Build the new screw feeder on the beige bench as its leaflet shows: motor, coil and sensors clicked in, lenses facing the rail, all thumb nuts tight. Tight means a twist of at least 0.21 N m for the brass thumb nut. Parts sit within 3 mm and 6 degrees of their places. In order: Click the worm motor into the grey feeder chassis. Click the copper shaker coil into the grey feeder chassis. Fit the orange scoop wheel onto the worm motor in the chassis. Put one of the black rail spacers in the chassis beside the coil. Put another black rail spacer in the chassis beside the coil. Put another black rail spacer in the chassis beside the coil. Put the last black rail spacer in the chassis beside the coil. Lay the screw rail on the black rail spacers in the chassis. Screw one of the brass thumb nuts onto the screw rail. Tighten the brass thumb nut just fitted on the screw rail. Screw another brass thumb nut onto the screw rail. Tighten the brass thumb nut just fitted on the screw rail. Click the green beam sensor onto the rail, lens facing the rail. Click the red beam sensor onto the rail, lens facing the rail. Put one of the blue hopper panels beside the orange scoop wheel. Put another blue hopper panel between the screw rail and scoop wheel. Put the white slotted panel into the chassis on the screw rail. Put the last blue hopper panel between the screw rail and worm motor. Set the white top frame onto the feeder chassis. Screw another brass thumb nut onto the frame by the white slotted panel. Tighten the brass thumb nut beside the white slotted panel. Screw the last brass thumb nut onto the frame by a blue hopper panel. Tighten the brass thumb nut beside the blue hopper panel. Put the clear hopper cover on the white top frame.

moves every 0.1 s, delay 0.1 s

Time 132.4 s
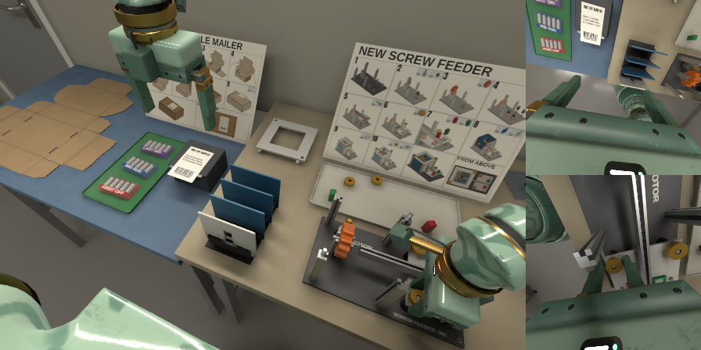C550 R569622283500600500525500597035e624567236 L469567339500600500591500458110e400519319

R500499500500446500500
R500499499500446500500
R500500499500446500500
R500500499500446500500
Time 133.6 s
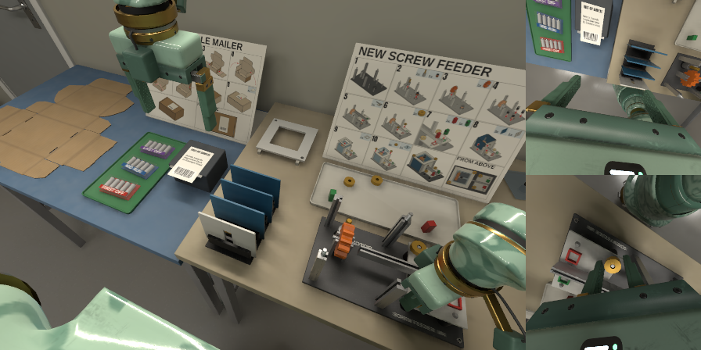C550 R569622284500600500414500449035e626549243 L469567339500600500591500458110e400519319

R500499500500446501500
R500499500500446500500
R500499500500446500500
R500499499500446500500
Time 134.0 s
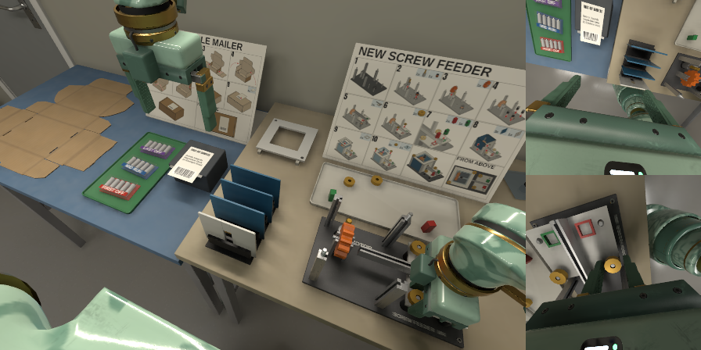C550 R569622284500600500466500406035e626544245 L469567339500600500591500458110e400519319

R500500499500446500500
R500500500500447500500
R500499500500463500500
R500499500500484500500
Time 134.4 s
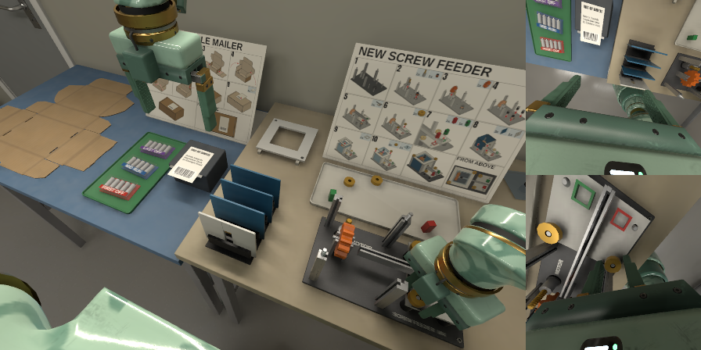C550 R569622284500600500548500412035e624538247 L469567339500600500591500458110e400519319

hold
R500500499500501500482
hold
hold
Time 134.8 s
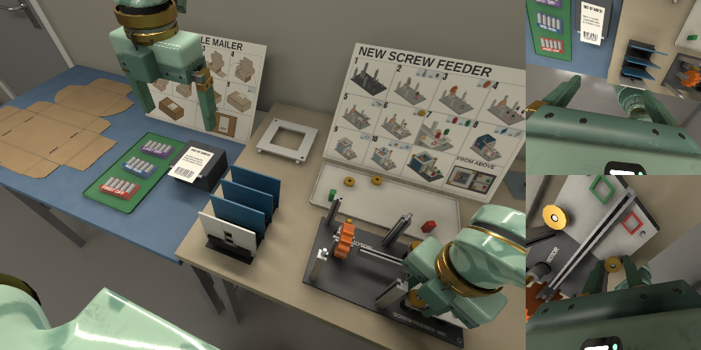C550 R569622284500600500554500416027e624537247 L469567339500600500591500458110e400519319

R500499499500500500500
R500499499500501500500
R500499499500517500500
R500499499500537500500
R500499499500549500500
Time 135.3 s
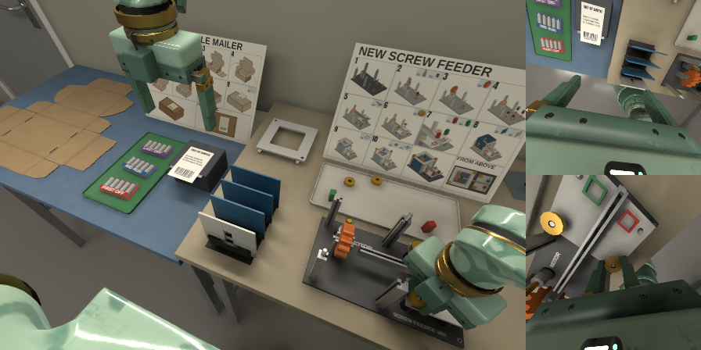C550 R569622283500600500539500408027e625538247 L469567339500600500591500458110e400519319

R500499499500553500500
R500499499500553500500
R500499499500553500500e502511495
R500499499500553500500
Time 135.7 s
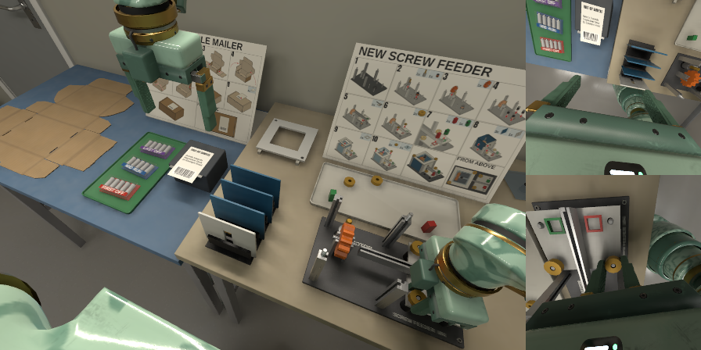C550 R569622284500600500458500409027e626545244 L469567339500600500591500458110e400519319

R499499499500553500500
R499499499500553500500
R499499499500553500500
R499499498500553500500
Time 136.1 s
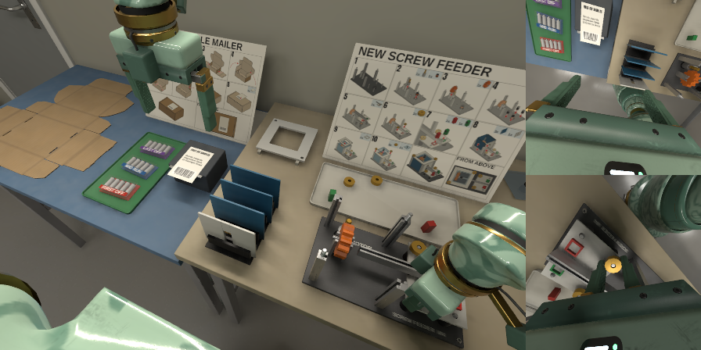C550 R569622284500600500407500463027e626551242 L469567339500600500591500458110e400519319

R499499498500553500500
R499499498500553500500
R499499499500553500500
R498499499500553500500
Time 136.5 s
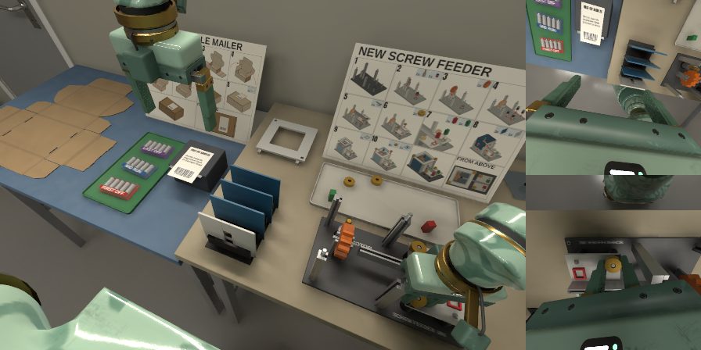C550 R569622284500600500407500538027e626557240 L469567339500600500591500458110e400519319

R498499499500553500500
R498499499500553500500
R498499499500552500500e498512496
R498499499500547500500
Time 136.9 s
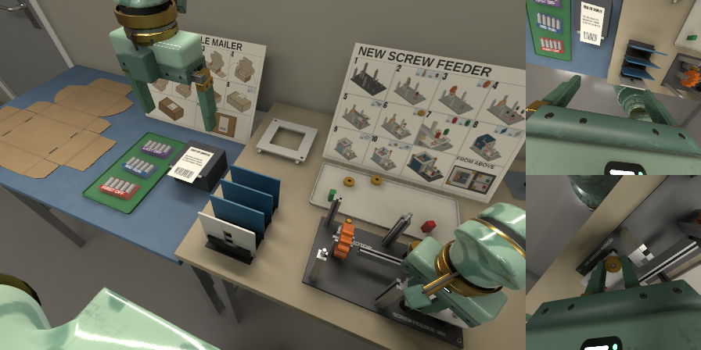C550 R570622284500600500459500591027e625563238 L469567339500600500591500458110e400519319

R498499499500541501500
R498498499500538501500
R497498500500536500500
R497498500500525500500
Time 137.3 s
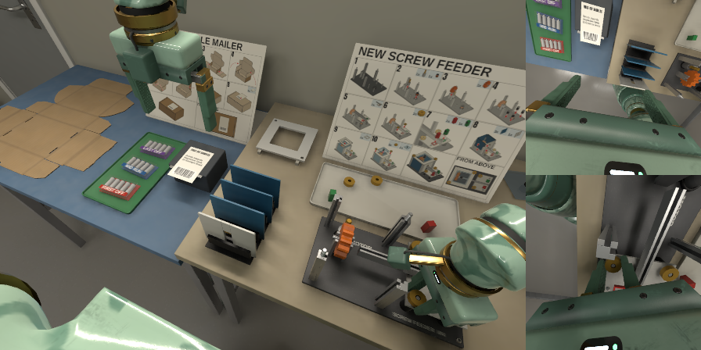C550 R570622283500600500513500599027e624567236 L469567339500600500591500458110e400519319

hold
hold
hold
R499498500501509501500
